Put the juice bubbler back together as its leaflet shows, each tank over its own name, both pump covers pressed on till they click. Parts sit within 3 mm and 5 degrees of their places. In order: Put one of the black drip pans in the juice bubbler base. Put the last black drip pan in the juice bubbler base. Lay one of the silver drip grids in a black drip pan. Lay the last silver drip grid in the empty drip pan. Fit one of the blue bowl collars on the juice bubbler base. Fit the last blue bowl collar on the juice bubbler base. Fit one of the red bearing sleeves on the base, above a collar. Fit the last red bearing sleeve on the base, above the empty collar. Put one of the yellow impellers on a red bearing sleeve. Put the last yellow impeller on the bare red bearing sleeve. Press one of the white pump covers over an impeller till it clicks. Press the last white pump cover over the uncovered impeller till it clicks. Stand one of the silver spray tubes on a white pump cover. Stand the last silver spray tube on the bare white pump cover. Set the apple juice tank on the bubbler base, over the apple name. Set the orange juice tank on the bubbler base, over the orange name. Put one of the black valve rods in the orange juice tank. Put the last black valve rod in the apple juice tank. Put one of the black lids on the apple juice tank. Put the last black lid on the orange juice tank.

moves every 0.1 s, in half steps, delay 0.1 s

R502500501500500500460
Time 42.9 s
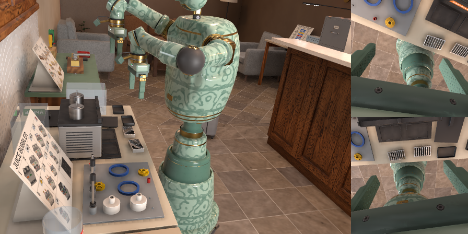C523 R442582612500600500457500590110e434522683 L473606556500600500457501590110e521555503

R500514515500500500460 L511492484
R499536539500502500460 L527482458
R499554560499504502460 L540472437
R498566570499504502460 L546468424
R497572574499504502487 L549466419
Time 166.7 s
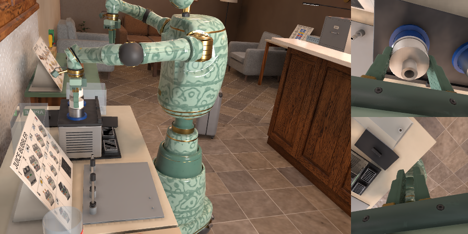C523 R418587711500600500533500595014e462549766 L407632574501600500473501596058e468562539

hold
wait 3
L502500500
hold
hold
L502476498e500480498
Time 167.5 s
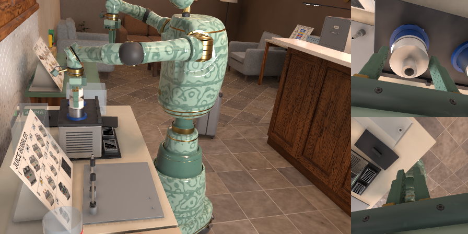C523 R418587711500600500533500595014e462549765 L407631574501600500473500596070e468562540

L502452498
L500442500
L503444494500500500462
L519456464
L537472430
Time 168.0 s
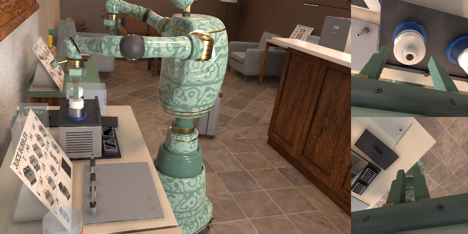C523 R418587711500600500533500595014e463549766 L407620573500600500473500596055e469555538

L547492409
L552510406
L551532412500500498500
L548550421
L544562421
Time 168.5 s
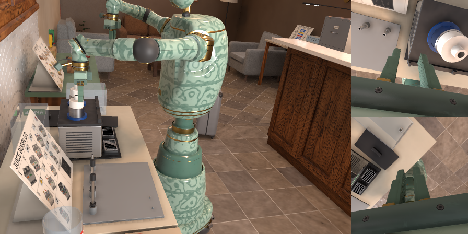C523 R419587711500600500533500595014e463549766 L419620551500600500473500596032e484555522

L542566423
L542570425
L542570425
L541570428500500500500
L541574430
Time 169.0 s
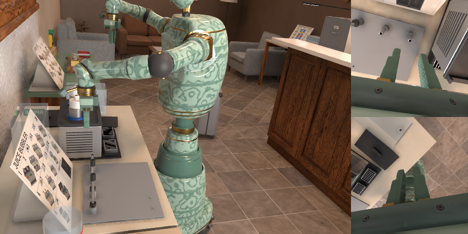C523 R418587711500600500533500595014e463549766 L431640528501600500473500596032e500566512

L538576436
L535576442
L523570463e508524501
L510558483
L503532494
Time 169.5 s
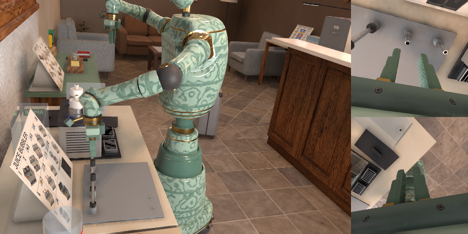C523 R419587711500600500533500595014e462549766 L440660514501600501473500596032e504574512

hold
hold
hold
L500500502
hold
L500500502
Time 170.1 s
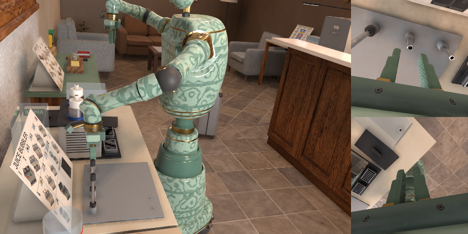C523 R418587711500600500533500595014e462549766 L440663514501600500473500596032e504575512

L500500502
hold
hold
L500520500
L500542500
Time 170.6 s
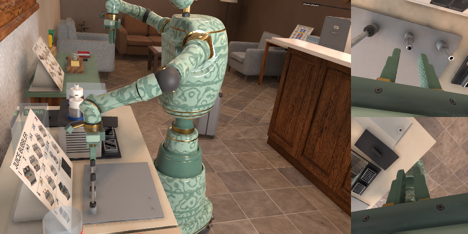C523 R418587711500600500533500595014e462549766 L440663514501600500473500596032e503575512

L500546498
L498538498
L500536500
L502532502
L502520500
